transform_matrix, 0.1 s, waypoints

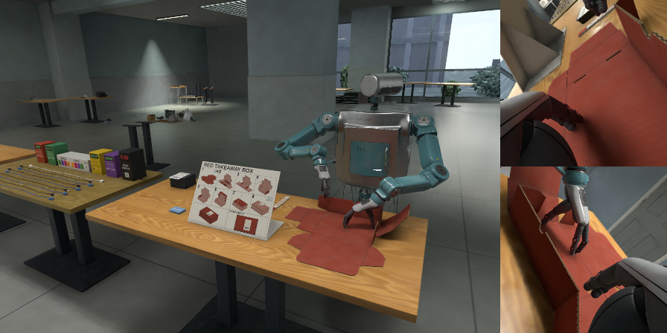R 414 -161 835, 8 4 -100, 89 44 9, 96, tips 15 -12 123, 21 106 124, 4 106 125. L 570 42 765, 2 -3 -100, -31 95 -3, 96, tips 15 13 122, 21 -107 124, 4 -108 125. Base. Camera 1944 250 1451, -84 -46 -29, -47 88 -3
right matrix: -0.447 0.891 0.079 0.414 0.895 0.445 0.041 -0.161 0.002 0.089 -0.996 0.835; gripper: 0.096; thumb: 0.015 -0.012 0.123; index: 0.021 0.106 0.124; middle: 0.004 0.106 0.125
left matrix: -0.950 -0.313 0.015 0.570 -0.313 0.949 -0.026 0.042 -0.006 -0.030 -1.000 0.765; gripper: 0.096; thumb: 0.015 0.013 0.122; index: 0.021 -0.107 0.124; middle: 0.004 -0.108 0.125
base: 0.000 0.000 0.000

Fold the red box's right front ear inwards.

right matrix: -0.447 0.891 0.077 0.415 0.894 0.445 0.042 -0.161 0.003 0.088 -0.996 0.834; gripper: 0.091; thumb: 0.015 -0.012 0.124; index: 0.019 0.106 0.124; middle: 0.004 0.073 0.119
left matrix: -0.949 -0.315 -0.009 0.568 -0.315 0.949 0.011 0.044 0.005 0.013 -1.000 0.753; thumb: 0.015 0.014 0.122; middle: 0.002 -0.111 0.126
